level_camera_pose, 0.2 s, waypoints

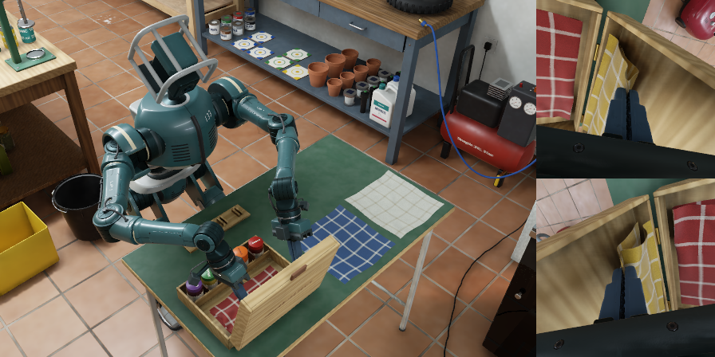R -63 1159 861, 40 88 -26, -56 46 69, 2. L 78 1158 996, 18 87 -46, 68 -44 -59, 2. Base. Camera 1333, 0 65 76, 100 0 0
R484790465540588474444546569002 L519789499518587454568456441002 B500500500

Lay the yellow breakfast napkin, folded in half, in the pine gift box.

R481795468538590477442542570000 L517794502515589456568459440004
